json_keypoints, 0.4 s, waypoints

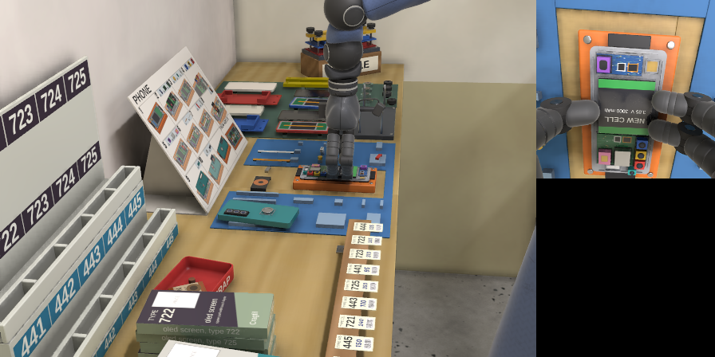R 757 -330 26, 1 -1 -100, -56 83 -1, 47, tips 0 -36 160, 15 33 160, -15 33 160. Camera -144 774 657, 65 -64 -41, -71 -70 -4
{"arm": {"points": [756.7, -329.7, 145.6, 776.2, -358.1, 25.9, 738.5, -302.9, 25.3], "thumb": [0.0, -36.2, 160.4], "index": [15.2, 33.2, 160.1], "middle": [-15.2, 33.2, 160.0]}}

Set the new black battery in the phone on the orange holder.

{"arm": {"points": [757.2, -329.3, 148.6, 777.1, -358.2, 28.8, 738.6, -301.9, 28.3], "thumb": [0.0, -35.7, 158.7], "index": [15.2, 35.7, 162.1], "middle": [-15.2, 35.7, 162.0]}}
